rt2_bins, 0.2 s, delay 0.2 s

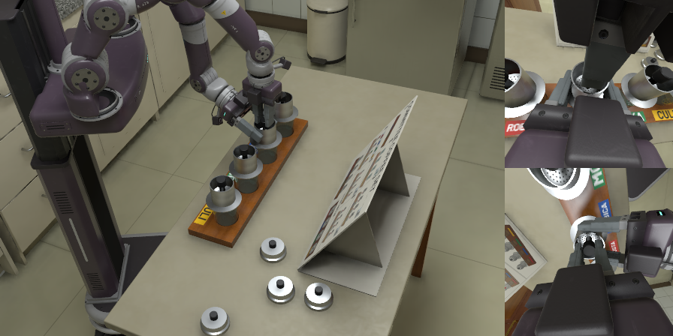R 470 -112 158, 0 0 -100, -81 59 0, 23. L 470 -110 120, 72 -53 -45, -59 -81 0, 59. Base. Camera 483 -1380 1137, -3 74 -67, 100 -2 -7

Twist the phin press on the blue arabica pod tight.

0 127 128 128 128 126 121 223 128 128 128 128 128 128 116 128 128 128
